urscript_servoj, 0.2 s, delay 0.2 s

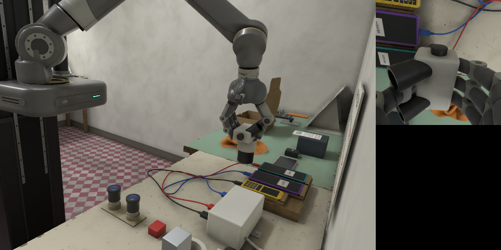R joints -44 43 -36 92 -118 -62 11, 636 245 922, 4 21 -98, -99 11 -2, 50, tips 0 -43 175, 30 31 178, 0 30 178, -30 29 178. Torso joints 752. Camera 751 -535 1146, -36 89 -28, 92 39 7
servoj([-0.7611, 0.7584, -0.6266, 1.6140, -2.0572, -1.0865, 0.1932])
rq_move(171)
set_thumb([0.000, -0.043, 0.175])
set_index([0.030, 0.031, 0.178])
set_middle([0.000, 0.030, 0.178])
set_ring([-0.030, 0.029, 0.178])
set_torso([0.752])

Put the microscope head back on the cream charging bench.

servoj([-0.7582, 0.7568, -0.6296, 1.6151, -2.0577, -1.0812, 0.1850])
rq_move(196)
set_thumb([0.000, -0.016, 0.169])
set_index([0.030, 0.016, 0.174])
set_middle([0.000, 0.016, 0.174])
set_ring([-0.030, 0.015, 0.174])
